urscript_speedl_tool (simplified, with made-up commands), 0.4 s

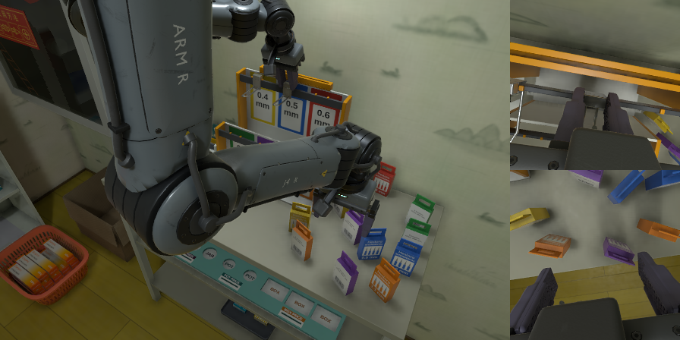R 179 562 495, 7 99 12, 85 0 -52, 94. L 85 437 875, 20 92 32, 85 0 -53, 25. Base. Camera 753, -1 65 76, 100 1 0

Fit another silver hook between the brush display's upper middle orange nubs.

right: speedl(in_tool([0.000, 0.000, 0.000, 0.00, 0.00, 0.00]), a=5)
right: rq_move(0)
left: speedl(in_tool([-0.001, 0.000, 0.000, 0.00, -0.02, 0.00]), a=5)
left: rq_move(147)
set_base([0.000, 0.000, 0.000])
